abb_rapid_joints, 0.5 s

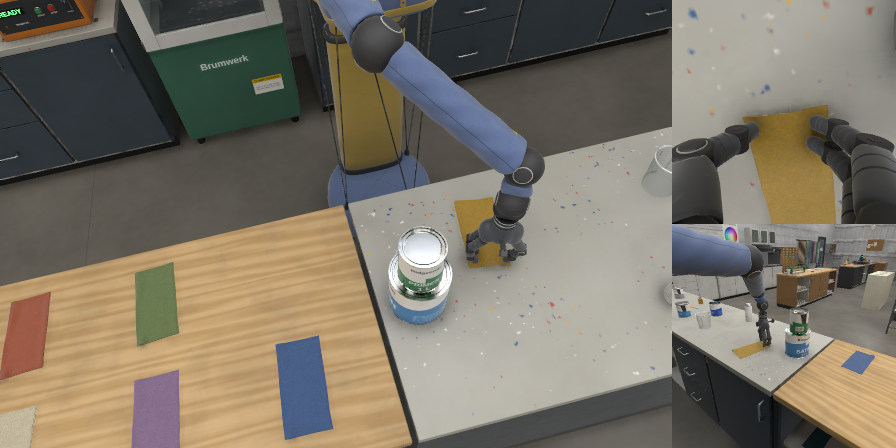R joints 85 -5 -126 46 -60 20 -98, 935 87 23, -1 0 -100, -40 -91 1, 63, tips 0 -44 176, 15 42 178, -15 42 178. Torso joints 929. Camera 1514 -382 1210, -56 5 -83, 22 97 -9
MoveAbsJ [85.4,-5.5,-126.0,46.3,-60.2,20.2,-97.6], vmax, fine, tool0;
g_MoveTo 63.5;
Set_thumb [0.0,-43.8,176.0];
Set_index [15.2,42.2,177.9];
Set_middle [-15.2,42.1,178.0];
Set_torso [929.5];

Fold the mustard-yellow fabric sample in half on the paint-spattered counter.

MoveAbsJ [82.0,-10.6,-127.9,30.6,-62.2,25.9,-105.9], vmax, fine, tool0;
g_MoveTo 63.2;
Set_thumb [0.0,-43.7,176.9];
Set_index [15.2,42.1,179.2];
Set_middle [-15.2,41.1,178.1];
Set_torso [927.9];
